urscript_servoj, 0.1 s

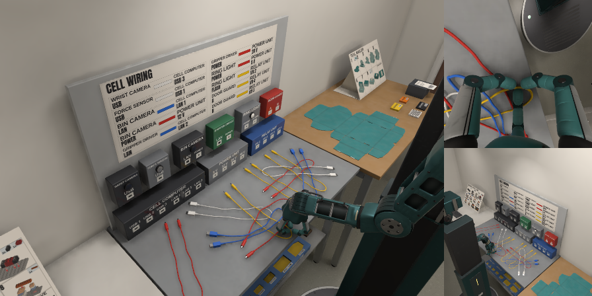R joints 85 4 70 -41 -58 -103, 49 -339 -2, 0 0 -100, 81 58 0, 11, tips 0 -13 136, 12 7 136, -12 7 136. Torso joints 839. Base. Camera 803 -62 976, -61 -51 -61, -64 77 1
servoj([1.4829, 0.0652, 1.2243, -0.7085, -1.0136, -1.8039])
rq_move(237)
set_thumb([0.000, -0.013, 0.136])
set_index([0.012, 0.007, 0.136])
set_middle([-0.012, 0.007, 0.136])
set_torso([0.839])
set_base([0.000, 0.000, 0.0000])

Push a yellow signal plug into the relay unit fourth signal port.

rq_move(250)
set_thumb([0.000, -0.009, 0.136])
set_index([0.008, 0.005, 0.136])
set_middle([-0.008, 0.005, 0.136])
set_base([0.000, 0.000, 0.0006])
